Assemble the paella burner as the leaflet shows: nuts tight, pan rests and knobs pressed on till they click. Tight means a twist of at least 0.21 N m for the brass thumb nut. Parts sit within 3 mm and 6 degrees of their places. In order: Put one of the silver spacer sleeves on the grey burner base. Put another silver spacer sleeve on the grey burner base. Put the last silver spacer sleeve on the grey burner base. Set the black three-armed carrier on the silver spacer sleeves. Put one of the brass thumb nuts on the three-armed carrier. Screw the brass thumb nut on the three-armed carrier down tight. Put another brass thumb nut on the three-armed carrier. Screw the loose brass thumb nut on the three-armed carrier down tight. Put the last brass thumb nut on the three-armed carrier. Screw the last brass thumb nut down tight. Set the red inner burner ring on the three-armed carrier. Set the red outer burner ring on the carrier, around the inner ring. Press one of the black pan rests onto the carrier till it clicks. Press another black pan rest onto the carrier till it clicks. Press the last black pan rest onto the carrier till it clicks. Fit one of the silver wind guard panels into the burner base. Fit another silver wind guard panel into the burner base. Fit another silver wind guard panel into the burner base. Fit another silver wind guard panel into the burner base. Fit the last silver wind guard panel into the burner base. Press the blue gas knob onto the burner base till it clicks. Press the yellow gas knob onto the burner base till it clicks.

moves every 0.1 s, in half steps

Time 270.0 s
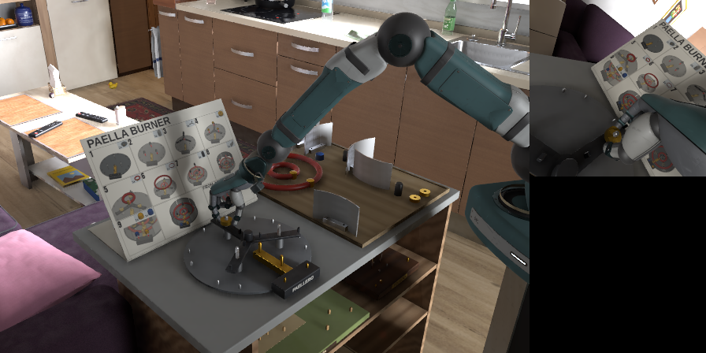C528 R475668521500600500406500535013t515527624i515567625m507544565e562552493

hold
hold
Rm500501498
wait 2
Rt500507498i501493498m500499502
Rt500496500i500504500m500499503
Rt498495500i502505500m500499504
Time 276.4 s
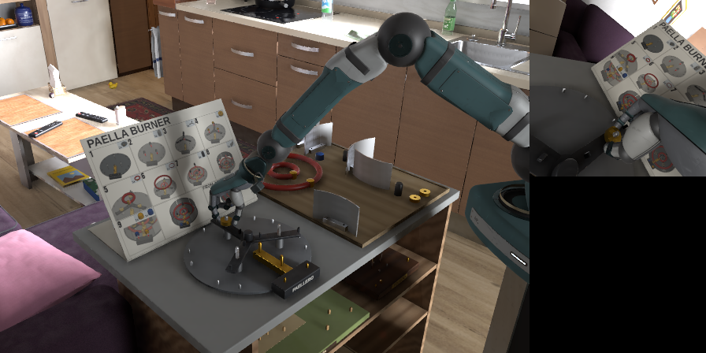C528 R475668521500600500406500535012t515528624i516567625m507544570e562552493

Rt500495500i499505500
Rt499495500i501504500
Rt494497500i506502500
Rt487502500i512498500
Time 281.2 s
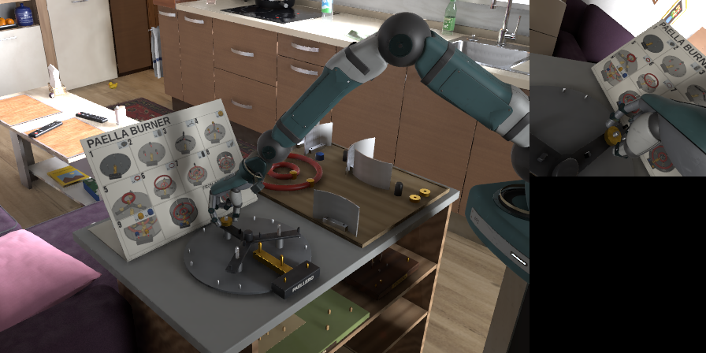C528 R476668521500600500406500535004t499534624i531562625m507544570e562552493

Rt512508500i494489497
Rt512508499i494490496
Rt512508498i493490496
Rt512509497
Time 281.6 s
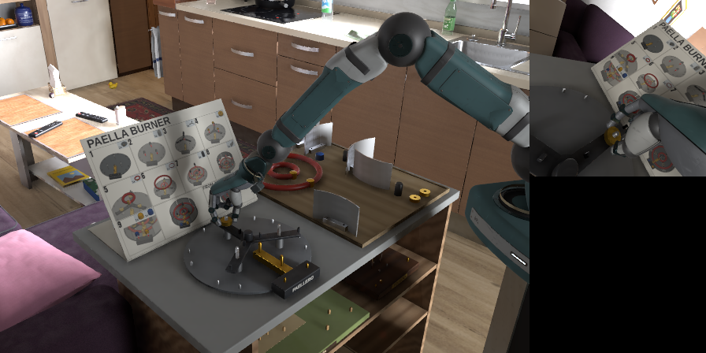C528 R475668521500600500406500535006t502533624i528562625m507544570e562552493

Rt513510497i493489496
Rt514511496i493489495
Rt513512496i493488495
Rt511513496i494487496
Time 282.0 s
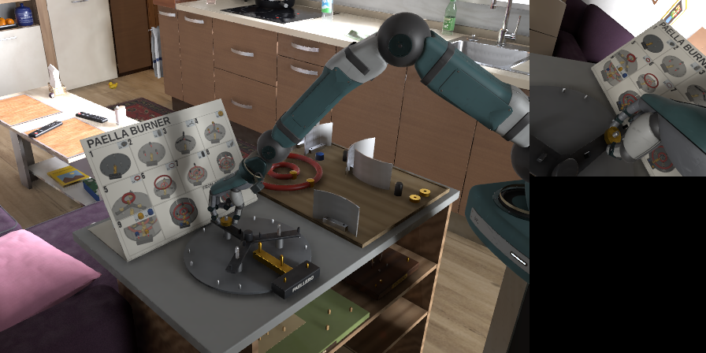C528 R475668521500600500406500535012t510529624i520566625m507544570e562552493

Rt509514496
Rt503499500i497501500
Rt501495500i499504500
Ri500504500
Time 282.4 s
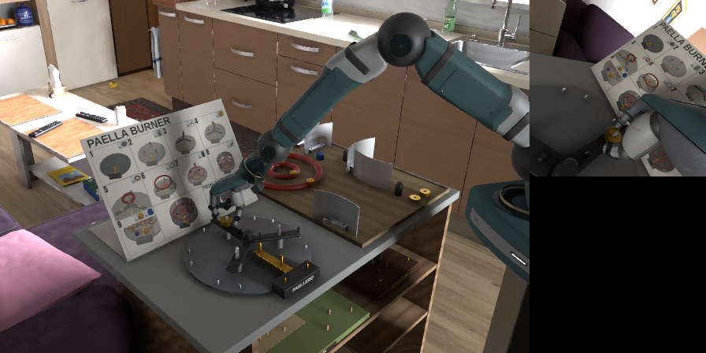C528 R476668521500600500406500535015t515526624i515569625m507544570e562552493

Rt495497499i505502499
Rt488501500i511499500
Rt484505500i515495500
Rt486508500i513493500
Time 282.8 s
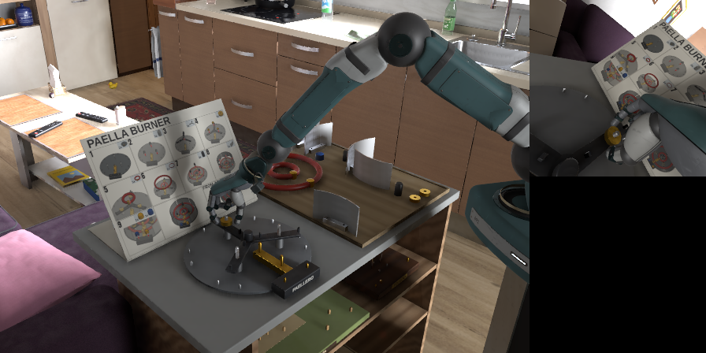C528 R476668521500600500406500535017t504525624i526569625m507544570e562552493

Rt495509499i506491499
Rt504512499i497489498
Rt510514499i492486497
Rt512509499i493489497
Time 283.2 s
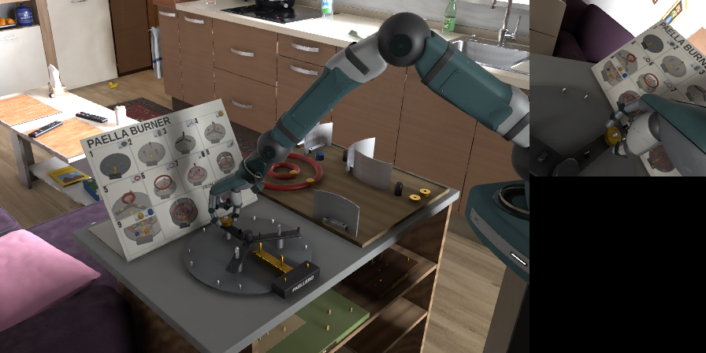C528 R475668521500600500406500535003t500535624i530561625m507544570e562552493

Ri494490497
Rt511508498i494490496
Rt512509498i494490496
Rt512510497i493490495
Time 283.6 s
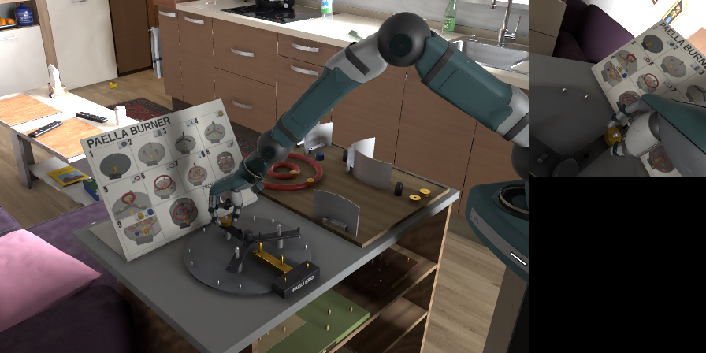C528 R475668521500600500406500535006t503532624i527563625m507544570e562552493

Rt513510497i493489496
Rt513511496i493488496
Rt512513496i494487496
Rt510514496
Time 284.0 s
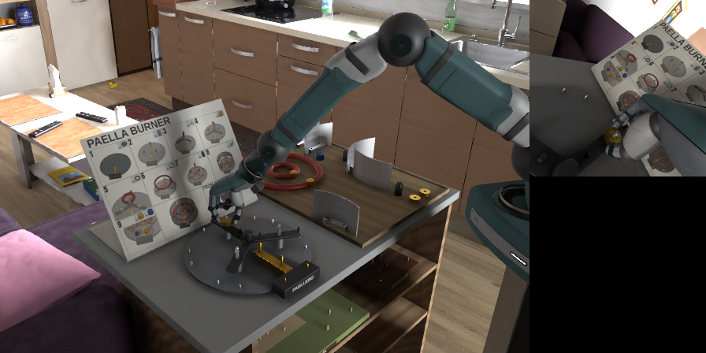C528 R475668521500600500406500535012t511528624i518566626m507544570e562552493

Rt504500500i497501500
Rt502497500i499503500
Rt501495499i499504499
Rt498496499i502503499
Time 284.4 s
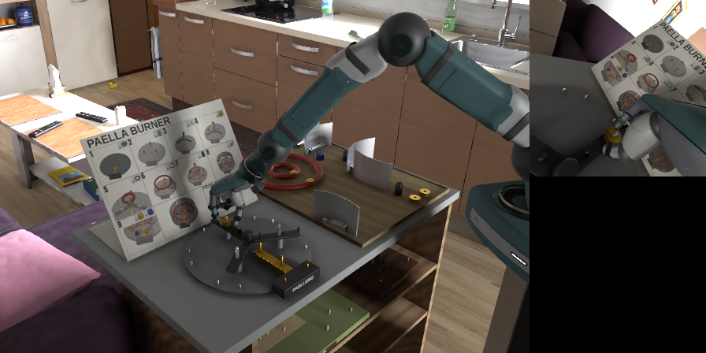C528 R476668521500600500406500535017t515525624i515570625m507544570e562552493

Rt491499500i508500500
Rt485504500i514496500
Rt485508500i515493500
Rt491509500i509492500
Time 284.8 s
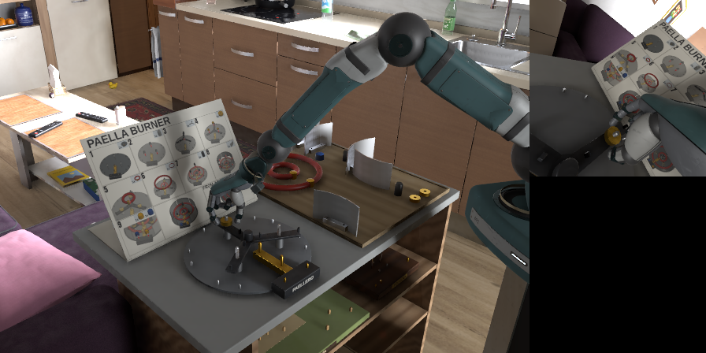C528 R476668521500600500406500535016t503525624i526569625m507544570e562552493

Rt500511500i500490499
Rt508513499i494487497
Rt511514498i493486496
Rt512508499i494490497
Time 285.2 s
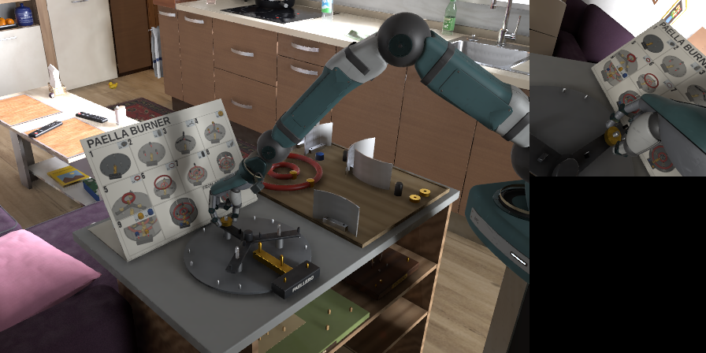C528 R475668521500600500406500535002t500535624i530561625m507544570e562552493

Ri493490497
Rt513507498i493490496
Rt513509497i493490495
Rt513510496i493489495
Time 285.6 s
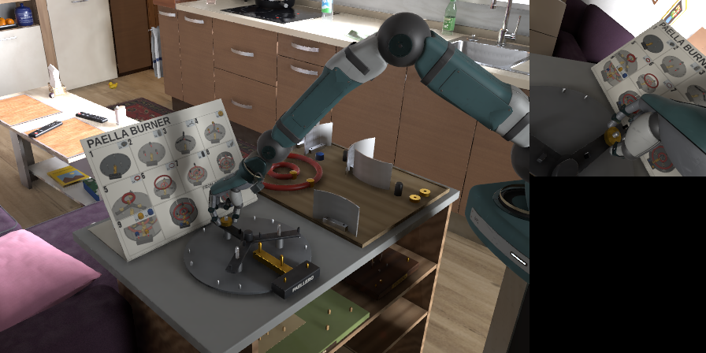C528 R475668521500600500406500535007t503532624i527563626m507544570e562552493

Rt513511496i493489495
Rt512513496i494488496
Rt510514496i495487496
Rt509514496
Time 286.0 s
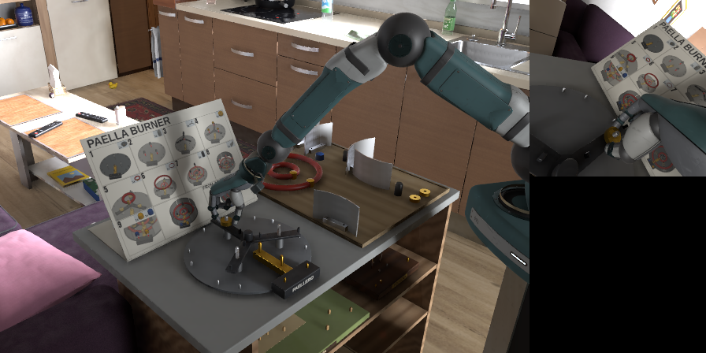C528 R475668521500600500406500535012t513528624i517567625m507544570e562552493

Rt502498500i497502500
Rt500495499i499504500
Ri501504500
Rt494497500i506502500
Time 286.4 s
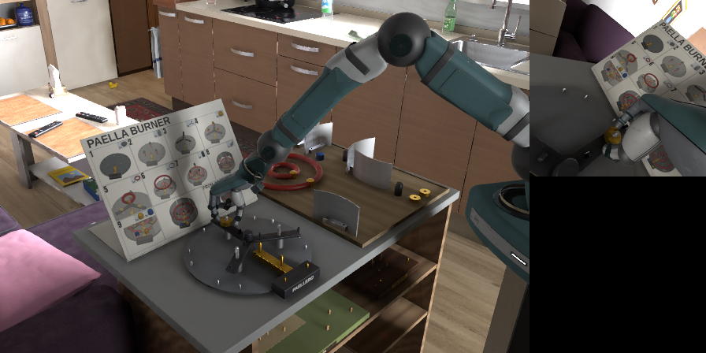C528 R476668521500600500406500535018t515525624i515571625m507544570e562552493

Rt487502500i512498500
Rt484506500i515494500
Rt488509500i512492500
Rt496510500i504491499
